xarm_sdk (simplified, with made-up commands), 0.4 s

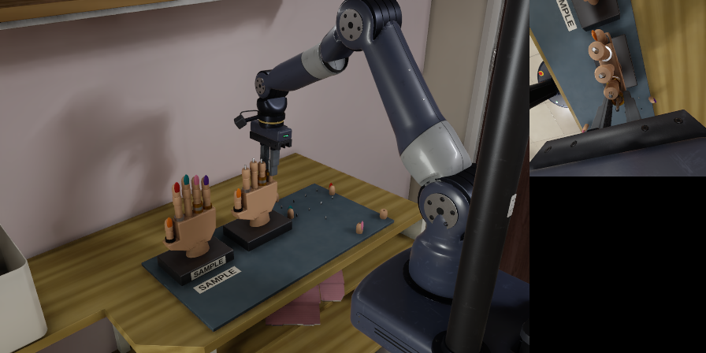R 581 6 185, 0 8 -100, 100 1 0, 23. Base. Camera -308 746 745, 69 -56 -45, -64 -77 -3
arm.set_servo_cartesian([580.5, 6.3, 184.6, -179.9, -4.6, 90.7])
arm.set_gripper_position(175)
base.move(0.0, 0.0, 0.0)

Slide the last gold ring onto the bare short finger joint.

arm.set_servo_cartesian([580.7, 6.6, 164.7, -180.3, 0.2, 90.7])
arm.set_gripper_position(0)
base.move(-0.1, 0.2, 0.0)
